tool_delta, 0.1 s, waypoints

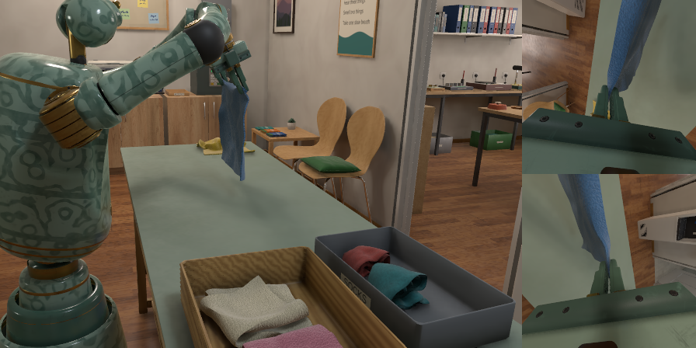R -49 135 1349, 41 90 16, 85 -44 28, 5. L -123 135 1590, 43 89 15, -85 45 -28, 5. Base. Camera 469, 1 28 96, 100 -2 0

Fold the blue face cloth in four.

R499499501501500500501 L501501500499500500501 B500500500
